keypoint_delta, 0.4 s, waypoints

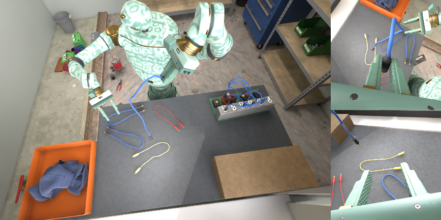R -325 750 359, 48 54 -69, -82 0 -57, 50. L -32 440 344, -57 79 -21, -35 -1 94, 14. Base. Camera 1028, -6 89 45, 100 7 0

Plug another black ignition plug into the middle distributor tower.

R514495504509498512515498504 L461508510485484498471484522 B500500500
